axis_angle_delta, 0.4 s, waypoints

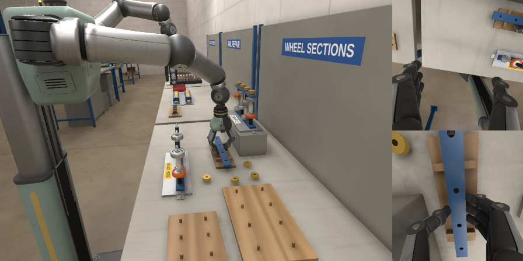R 591 36 39, 0 0 -100, -99 10 0, 24, tips 0 -21 144, 23 21 146, 0 21 146, -23 21 146. L 425 331 301, 1 0 -100, 0 -100 0, 126, tips 0 76 145, 23 -74 147, 0 -74 147, -23 -74 147. Base. Camera 332 -915 488, 15 93 -35, 98 -17 -5

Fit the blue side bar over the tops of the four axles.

right position: 0.0 0.0 0.8; gripper: 0.9; thumb: 0.0 2.8 -1.4; index: 0.0 -1.7 -0.6; middle: 0.0 -1.8 -0.6; ring: 0.0 -1.7 -0.6
left position: 0.0 0.0 0.0
base: 0.0 0.0 0.0
